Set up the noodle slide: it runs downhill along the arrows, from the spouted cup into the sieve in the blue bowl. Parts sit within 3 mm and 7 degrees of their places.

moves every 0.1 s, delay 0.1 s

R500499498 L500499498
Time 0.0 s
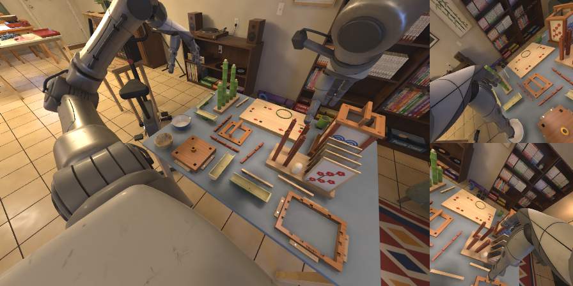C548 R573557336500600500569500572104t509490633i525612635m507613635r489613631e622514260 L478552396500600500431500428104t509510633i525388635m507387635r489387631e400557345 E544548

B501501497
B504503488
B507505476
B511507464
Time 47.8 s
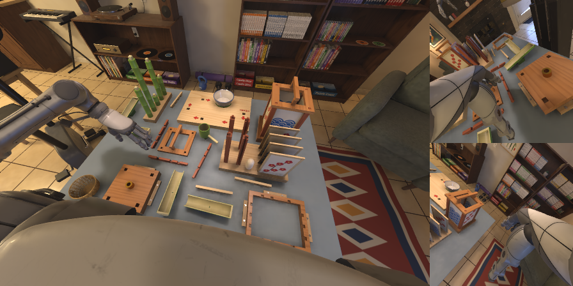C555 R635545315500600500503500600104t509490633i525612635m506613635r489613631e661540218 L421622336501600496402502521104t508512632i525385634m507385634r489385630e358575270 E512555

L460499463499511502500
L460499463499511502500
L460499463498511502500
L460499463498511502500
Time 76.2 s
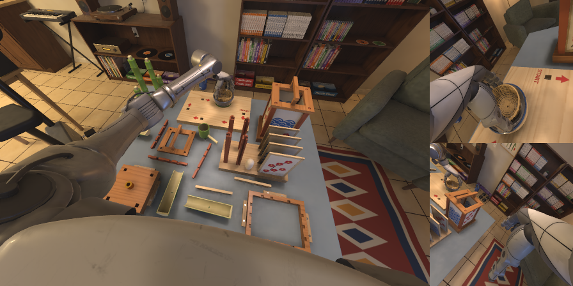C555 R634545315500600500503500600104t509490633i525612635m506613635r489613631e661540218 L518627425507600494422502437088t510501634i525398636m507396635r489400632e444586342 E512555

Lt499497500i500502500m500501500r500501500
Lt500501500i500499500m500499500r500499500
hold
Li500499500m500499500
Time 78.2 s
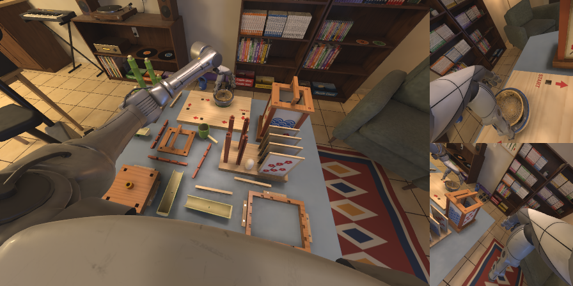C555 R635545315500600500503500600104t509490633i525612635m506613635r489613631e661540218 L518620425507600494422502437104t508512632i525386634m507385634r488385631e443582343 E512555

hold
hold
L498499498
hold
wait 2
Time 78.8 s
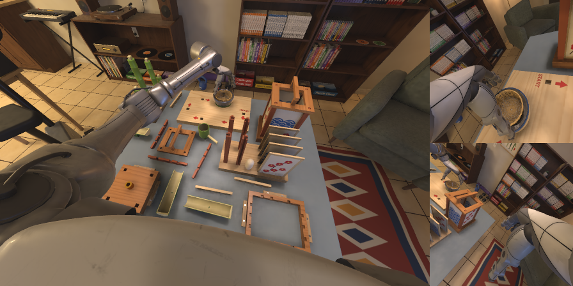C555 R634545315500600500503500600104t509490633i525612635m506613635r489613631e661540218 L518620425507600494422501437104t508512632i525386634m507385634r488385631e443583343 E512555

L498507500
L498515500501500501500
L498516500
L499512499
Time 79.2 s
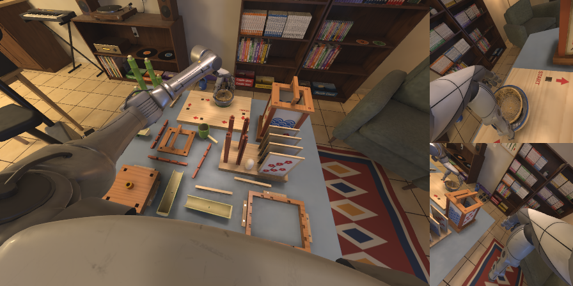C555 R635545315500600500503500600104t509490633i525612635m506613635r489613631e661540218 L518624426506600495422501437104t508512632i525386634m507385634r488385631e444584342 E512555

L499507498
hold
hold
hold
Lt501496501i500502501m499504501r500505501
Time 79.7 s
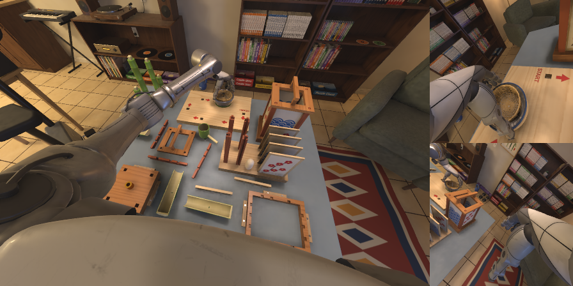C555 R634545315500600500503500600104t509490633i525612635m506613635r489613631e661540218 L518627425506600495422501437104t508512632i525386634m507385634r488385631e444586342 E512555

Lt501492501i500506501m499507501r500509501
Lt502490501i500509501m500510501r500511500
Li500508501m500511501r500511500
Lt501494500i500507500m500505500r500504500
Lt501495500i500506500m500505500r500504500
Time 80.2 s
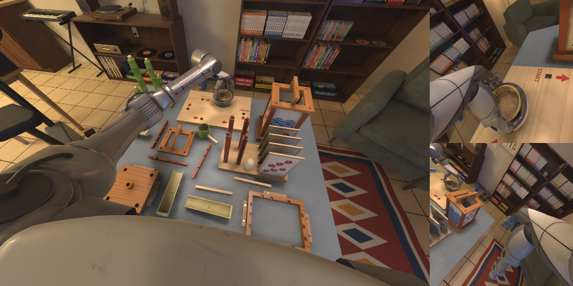C555 R635545315500600500503500600104t509490633i525612635m506613635r489613631e661540218 L518627426506600495422501437092t510502633i525395635m506394635r489397631e444585342 E512555

Lt500497501i500501501m500500499r500503500
Lt500494501i500501501m500502500
Lt500493501
Lt500493501i499503500m500503501r500501500
Lt500493500r500501500
Lt500494500i500502500m500503500
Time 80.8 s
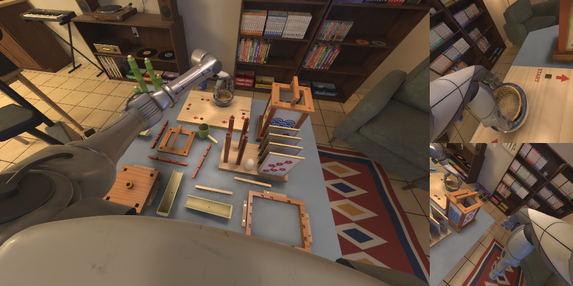C555 R635545315500600500503500600104t509490633i525612635m506613635r489613631e661540218 L518627426506600495422501437083t511498634i525400636m506397635r489402631e444585342 E512555

Lt500494500m500502500r500501500
Lt500494500i500503500m500503500r500502500
Lt500494500m500503500r500498500
Lt500496500i500501500m500502500r500496500
Lt498506501i500493500m500495500r500490500
Lt497515499i500485499m500488499r500488499
Lt497517498m500487499r500488499
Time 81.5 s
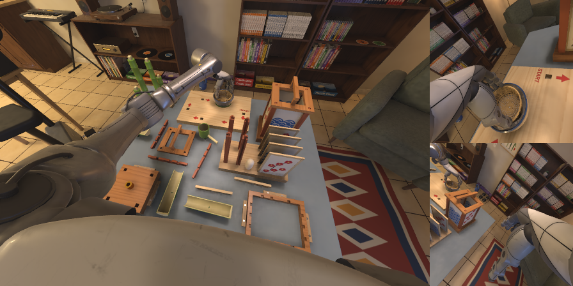C555 R635545315500600500503500600104t509490633i525612635m506613635r489613631e661540218 L518626426506600495422501437079t511495634i525401636m506398635r489398631e444585342 E512555

Lt498514497i500491498m500491499r500491499
Lt499506498
hold
Lt500499500
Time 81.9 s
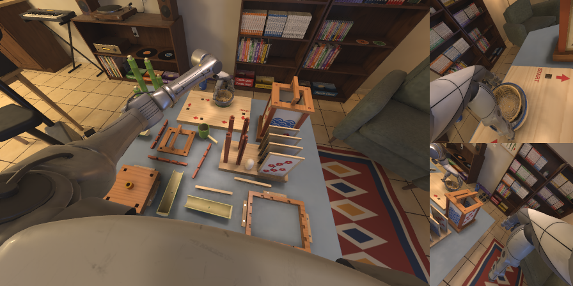C555 R635545315500600500503500600104t509490633i525612635m506613635r489613631e661540217 L518627425506600495422501437104t508513632i525386634m507385634r489385630e444585342 E512555

L499495499
L499489499
L499484499
L499481499
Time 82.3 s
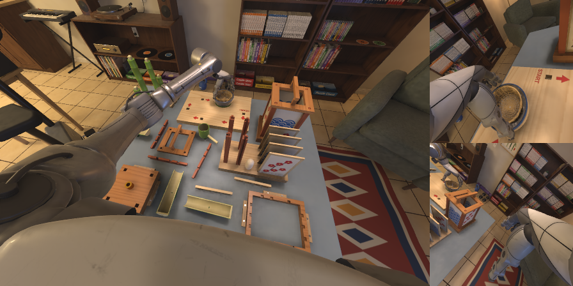C555 R634545315500600500503500600104t509490633i525612635m506613635r489613631e661540217 L518625426506600495422501437104t508512632i525386634m507385634r489384630e444585342 E512555

L499484499
hold
hold
hold
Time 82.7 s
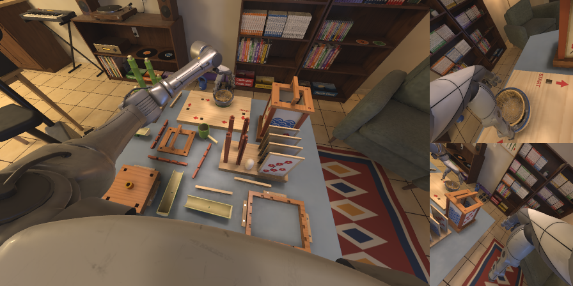C555 R635545315500600500503500600104t509490633i525612635m506613635r489613631e661540218 L518619426506600495422501437104t508512632i525386634m507385634r489384630e443582343 E512555

L489493497500498500500t500497501i500504501m500504501r500504501
L478486495501495500500t501493502i500508501m500507501r500508501
L466479494501492500500t501491502i500510501m500510501r500511501
L459476493500490500500t501491501i500509500m500511500r500511500
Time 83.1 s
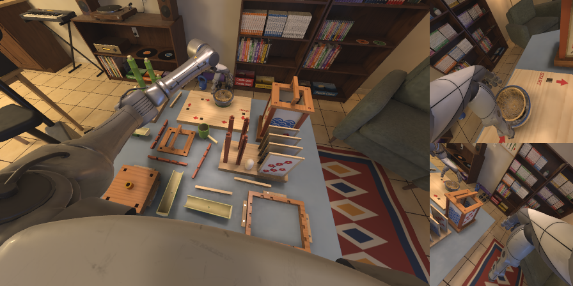C555 R634546315499600500503500600104t509490633i525612635m506613635r489613631e661540217 L513617425506600496425502434104t509510633i525390635m506389635r489388631e438583342 E512555

L456474493500489501500t501493500i500509500m500511500r500510500
L455474493500489501500t501493500i500510500m500511500r500510500
L455473492500490501500t501492500i500511500m500511500r500511500
L455473492500490501500t502491500i500511500m500511500r500511500
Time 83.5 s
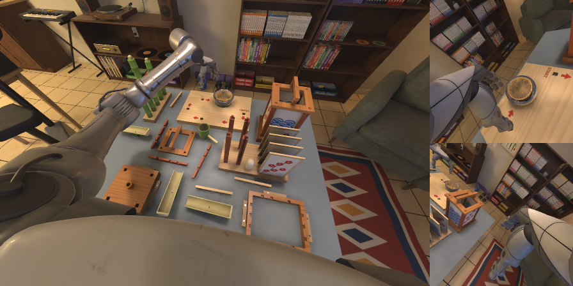C555 R635545315500600500503500600104t509490633i525612635m506613635r489613631e661540218 L495606422506600498436502423080t510499634i525403635m506403635r489402631e423583339 E512555

L456473493500489501500t502489500i500505500m500505500r500505500e470487493
L456473493499489501500t502490500i500504500m500505500r500504500
L455473492499489501500t500497500i500503500m500502500
L455474492500490501500i500501500m500501500r500501500
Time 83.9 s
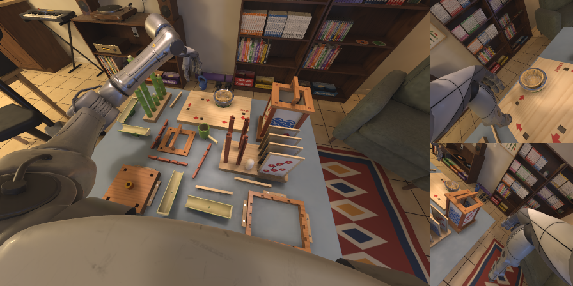C555 R635545315499600500503500600104t509490633i525612635m506613635r489613631e661540218 L479596419505600499448502415061t512489634i525412635m506412635r489411631e409578335 E512555

L456473493500490501500t500499500i500501500m500501500r500501500
L456473493500489501500t500496500i500502500
L456473492499489502500t500499500i500501500
L456474492499489502500t500498500i500501500m500501500
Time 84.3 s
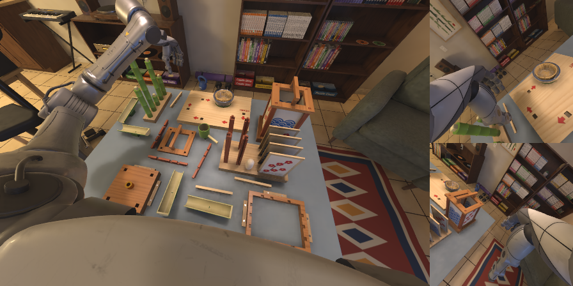C555 R635545315500600500503500600104t509490633i525612635m506613635r489613631e661540218 L457583416504600500464502407055t513485634i525415635m506414635r489413631e397573330 E512555

L457473493500490501500t500499500i500499500
L457473493500490501500t500499500
L456473493500489502500
L457474493500489501500m500499500
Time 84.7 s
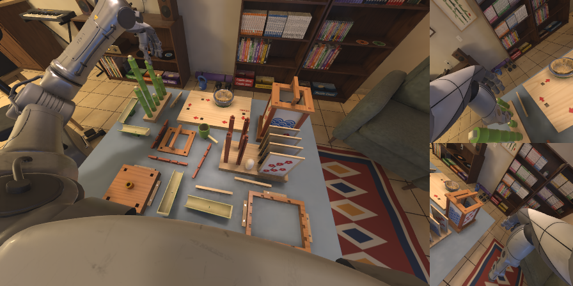C555 R635545315500600500503500600104t509490633i525612635m506613635r489613631e661540218 L438571413502600500480501402053t513484634i525415635m506415635r489414631e388566325 E512555

L458476493500490501500
L462481493499491501500
L475495495499494501500
L488509497500497501500
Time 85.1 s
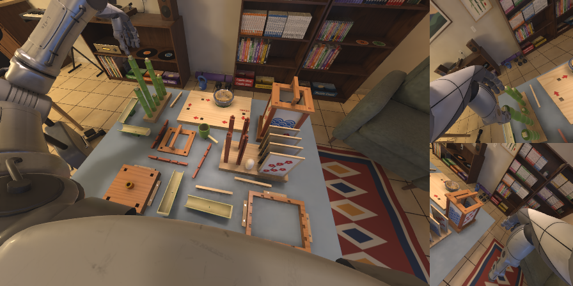C555 R635545315500600500503500600104t509490633i525612635m506613635r489613631e661540218 L421561410501600500495500400053t513484634i525415635m506414635r489414631e381559320 E512555

L496510499
L499503499
hold
hold
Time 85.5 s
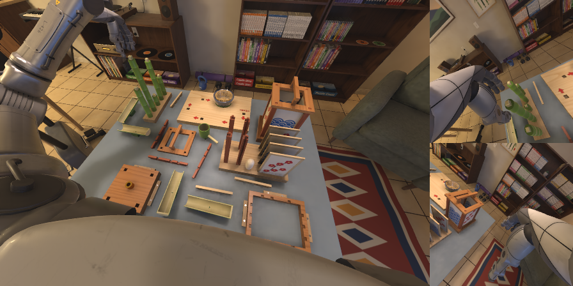C555 R635545315500600500503500600104t509490633i525612635m506613635r489613631e661540218 L417565409500600500498500400053t513484634i525415635m506414635r489414631e380560318 E512555

hold
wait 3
L501511499t501497500i500503500m500504500r500504500
L501523498500499500500t501495500i500505500m500505500r500505500
L500530498i500505500m500505500r500505500
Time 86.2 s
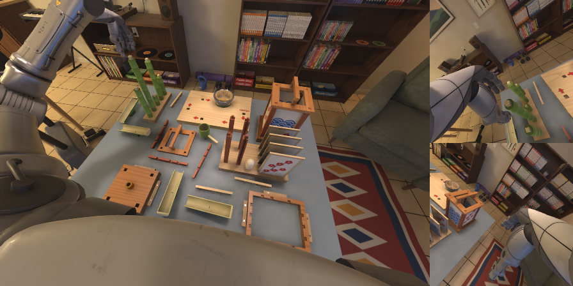C555 R635545315500600500503500600104t509490633i525612635m506613635r489613631e661540218 L418566410500600500498500400052t513483634i525415635m506415635r489414631e379561317 E512555

L499530499t501496500i500505500m500505500r500505500
L500524499t501496500i500505500m500505500r500505500
L500515499i500505500m500505500r500505500
L500506499t501497500i500505500m500505500r500505500
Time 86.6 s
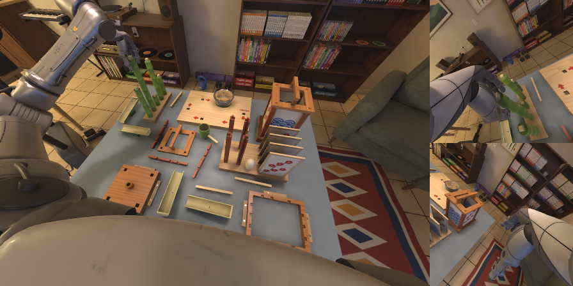C555 R635545315500600500503500600104t509490633i525612635m506613635r489613631e661540218 L418578409500600500498500400041t514478634i525421635m506421635r489420631e379568314 E512555

Lt501496500i500505500m500505500r500505500
Li500505500m500505500r500505500
Lt501496500i500505500m500505500r500505500
Lt501496500i500505500m500505500r500505500
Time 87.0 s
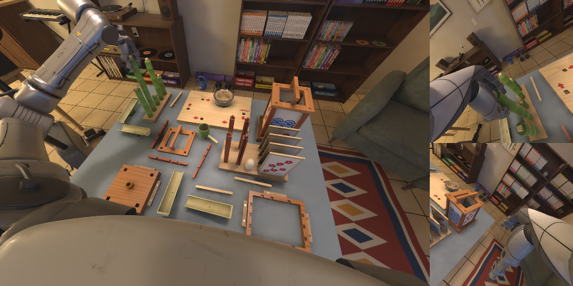C555 R635545315500600500503500600104t509490633i525612635m506613635r489613631e661540218 L418580409500600500498500400029t515473634i525428635m506428635r489427631e378569314 E512555

Li500505500m500505500r500505500
Lt500501500i500505500m500505500r500505500
Lt500494499i500502499m500501499r500505500
Lt502483496i499506498m500503498
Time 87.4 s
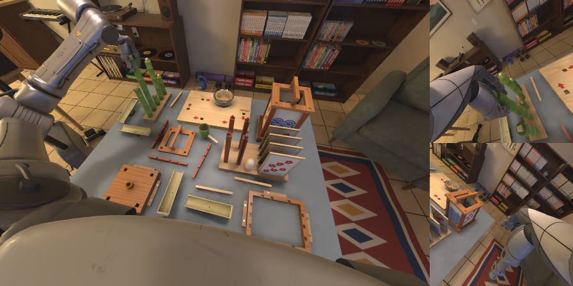C555 R635545315500600500503500600104t509490633i525612635m506613635r489613631e661540218 L418580409500600500498500400024t515472634i525433636m506433636r489434631e378569314 E512555

Lt503473492i498510496m500505497
Lt502475492i498513496m500507497
Lt502475492i498516495m500510497r500501500
Lt502476492m500510496r500502500
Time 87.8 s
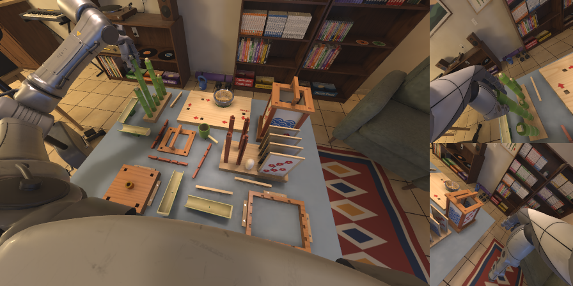C555 R635545315500600500503500600104t509490633i525612635m506613635r489613631e661540218 L418580409500600500498500400021t515469634i525432636m506432636r489437631e378569314 E512555

Lt502476492
Lt502475491
Lt502475492
L499498498t502475492
L499492499t502475492
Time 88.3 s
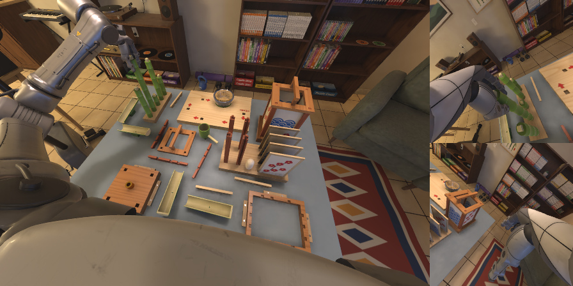C555 R635545315500600500503500600104t509490633i525612635m506613635r489613631e661540218 L418580409500600500498500400020t515469634i525433636m507432636r489439631e378569314 E512555

L500484499t502475492
L500476499t502475492
L503473498500501500500t502475492
L516474497500506500500t502475491
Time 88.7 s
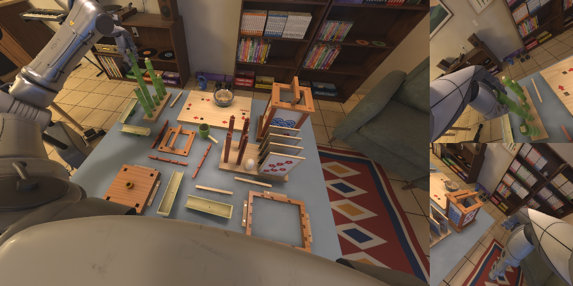C555 R635545315500600500503500600104t509490633i525612635m506613635r489613631e661540218 L418575409500600500499500400020t515469634i525433636m507432636r489439631e379566315 E512555

L531478497500511500500t502475491
L543486497500515500500t502475492
L549493496500517500500t502475492
L551497495500518500500t502476492
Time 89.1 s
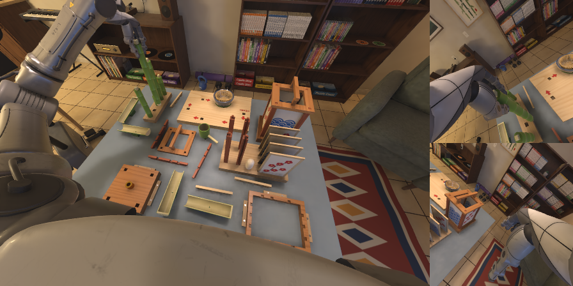C555 R635545315500600500503500600104t509490633i525612635m506613635r489613631e661540218 L433566409500600500480500402020t515469634i525433636m507432636r489439631e383562321 E512555

L550497495500518499500t502475491
L550497495500518499500t502475491
L549497495500518499500t502475492
L550497495500518499500t502476492
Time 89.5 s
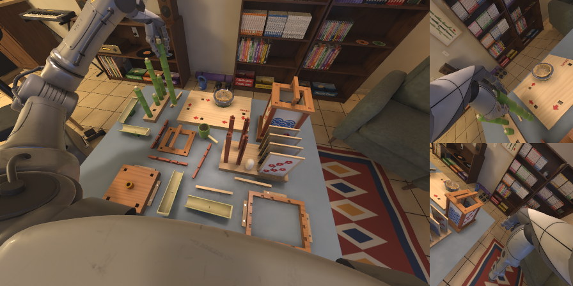C555 R635545315500600500503500600104t509490633i525612635m506613635r489613631e661540218 L455565407500600500455500411020t515469634i525433636m507432636r489439631e393563329 E512555

L550497495500518499500t502476491
L550497496500518500500t502476491
L549497496500518500500t502476492
L549497495500517499500t502476492
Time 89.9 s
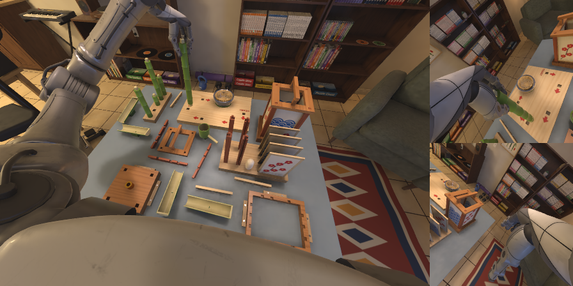C555 R635545315500600500503500600104t509490633i525612635m506613635r489613631e661540218 L477564406499600499432499427020t515469634i525433636m507432636r489439631e405562337 E512555

L550497495501517499500t502476492
L549497495501518499500t502476492
L549497495500518499500t502476492
L549497495500518499500t502476492
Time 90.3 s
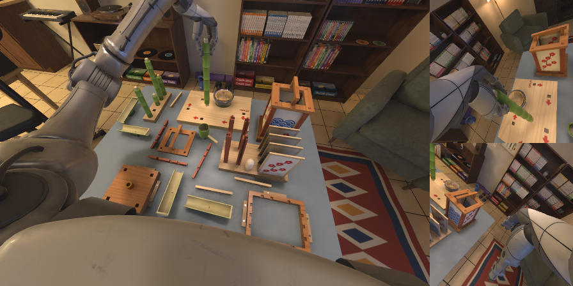C555 R635545315500600500503500600104t509490633i525612635m506613635r489613631e661540218 L497563405499600500417500444020t515469634i525433636m507432636r489439631e419561344 E512555

L549497496500517500500t502476492
L549498495500517500500t502476492
L549499495500518499500t502476492
L548503495501518499500t502476492
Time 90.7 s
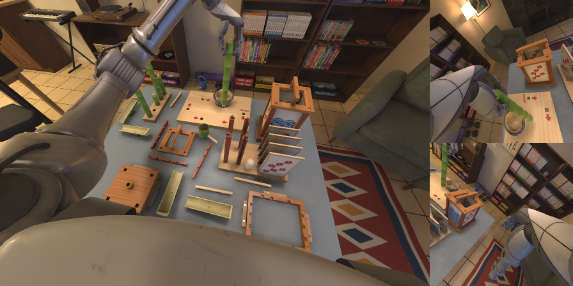C555 R635546315500600500503500600104t509490633i525612635m506613635r489613631e661540218 L522563403499600499404499472020t515469634i525433636m507432636r489439631e438556349 E512555

L548507495501517499500t502476492i498515494
L543512496501515499500t502476492
L535516496501513499500t502476492
L520519497t502476492
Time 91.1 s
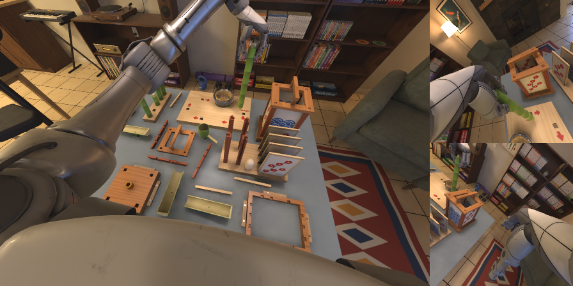C555 R634546315500600500503500600104t509490633i525612635m506613635r489613631e660540218 L542567402500600500400500497020t515469634i525433635m507432636r489439631e457553350 E512555

L506518499500502500500t502476492
L498511499t502476492
Lt502476492
Lt502476492
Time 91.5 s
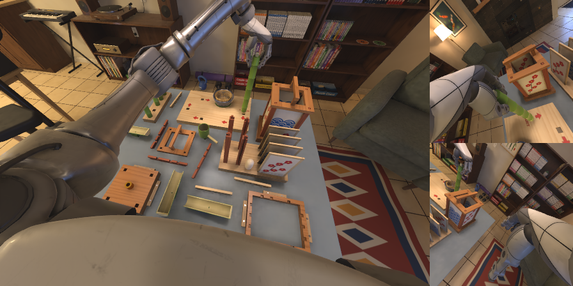C555 R634545315500600500503500600104t509490633i525612635m506613635r489613631e661540217 L545574401499600499400499501020t515469634i525433635m507432635r489439631e462555349 E512555

Lt502476492
L499498499t502476492
Lt502476492
Lt502476492
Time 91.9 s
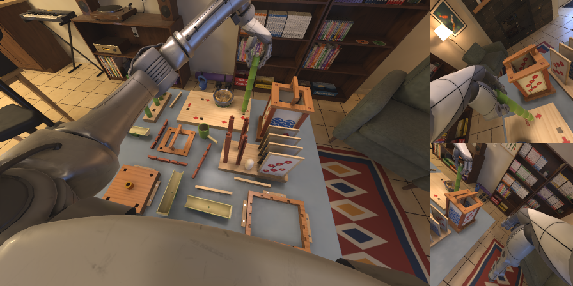C555 R634546315500600500503500600104t509490633i525612635m506613635r489613631e661540218 L545574402500600500400500501020t515469634i525433635m507432635r489439631e461556349 E512555

L497498500t502476492
Lt502476492
Lt502476492
Lt502476492
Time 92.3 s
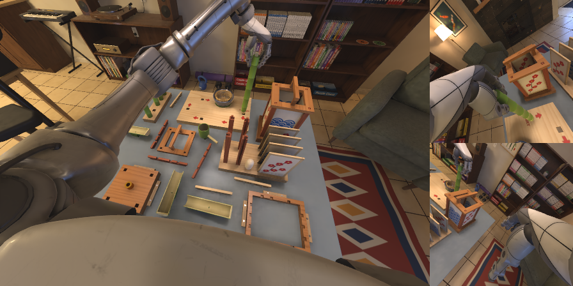C555 R634545315500600500503500600104t509490633i525612635m506613635r489613631e661540218 L545574402500600500400500501020t515469634i525433635m507432635r489439631e461555349 E512555

Lt502476492
L499500498t502476492
L501501499t502476492
L501501499500499499500t502476492
L500500499t502476492
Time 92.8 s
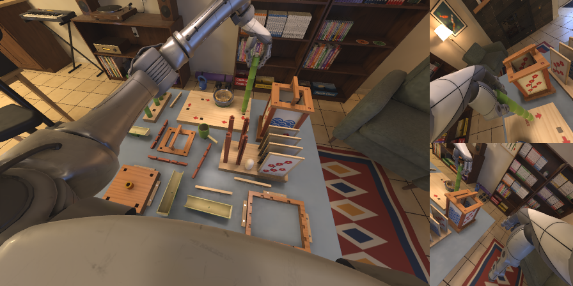C555 R634545315500600500503500600104t509490633i525612635m506613635r489613631e661540218 L545574402500600500400500501020t515469634i525433635m507432635r489439631e462556349 E512555

Lt502476492
Lt502476492
Lt502476492
L499500498t502476492
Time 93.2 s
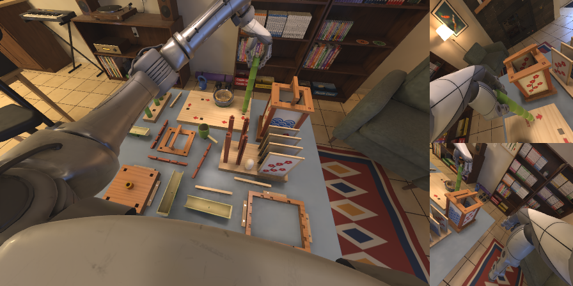C555 R634545315500600500503500600104t509490633i525612635m506613635r489613631e661540217 L546574402500600500400500500020t515469634i525433635m507432635r489439631e462556349 E512555

L499502499t502476492
L498504499t502476492
L498505499t502476492
L498504499t502476492
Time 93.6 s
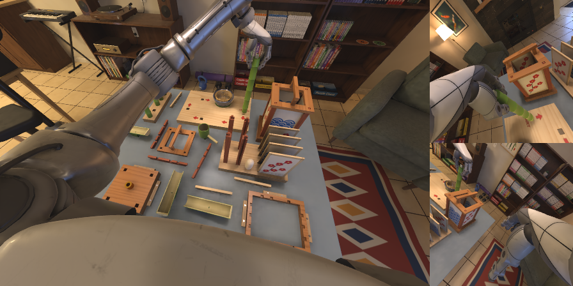C555 R634546315500600500503500600104t509490633i525612635m506613635r489613631e661540218 L546576402500600500400500500020t515469634i525433635m507432635r489439631e461557349 E512555

L499504499t502476492
L499504498t502476492
L499504498t502476492
L498504499t502476492
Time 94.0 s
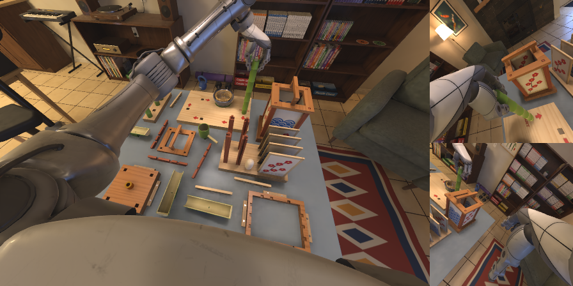C555 R634545315500600500503500600104t509490633i525612635m506613635r489613631e661540218 L546578402500600500400500500020t515469634i525433635m507432635r489439631e461559349 E512555

L498504499t502476492
L499503499t503476492
L499501499t503476492
Lt503476492
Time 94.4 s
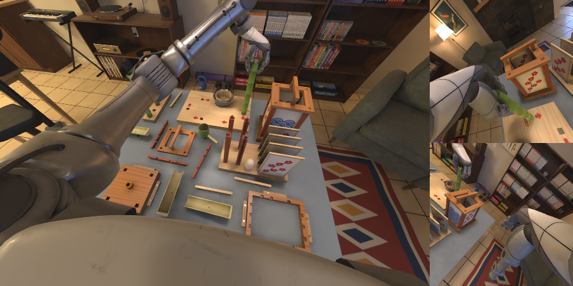C555 R634545315500600500503500600104t509490633i525612635m506613635r489613631e661540218 L546580402500600500400500500020t515469634i525433635m507432635r489439631e461560349 E512555

Lt503476492
Lt503476492
Lt501487497i499508498m500505499
Lt500499500i500501500m500501500
Lt500501500i500499500m500499500r500499500
hold
Lt500500499i500499500m500499500r500498500
